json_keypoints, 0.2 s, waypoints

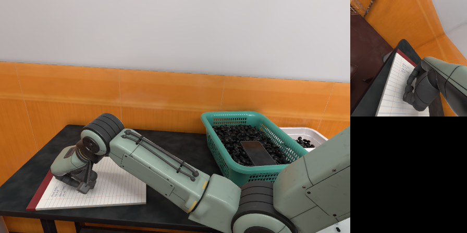R 331 625 11, 33 -5 -94, 17 99 0, 0, tips 22 44 129, 25 64 131, 8 53 80, -13 50 71. Camera -137 355 470, 90 3 -43, 5 -100 5
{"arm": {"points": [291.8, 631.5, 124.3, 329.6, 615.3, 11.1, 333.0, 635.0, 11.2], "thumb": [21.8, 43.8, 129.3], "index": [24.9, 64.4, 131.0], "middle": [8.4, 53.0, 79.9], "ring": [-13.4, 50.0, 70.8]}}

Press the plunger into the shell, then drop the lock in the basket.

{"arm": {"points": [291.9, 631.4, 124.2, 329.7, 615.1, 11.1, 333.2, 635.1, 11.2], "thumb": [22.8, 48.7, 127.3], "index": [25.9, 60.4, 129.0], "middle": [8.4, 53.0, 79.7], "ring": [-13.4, 51.0, 69.7]}}
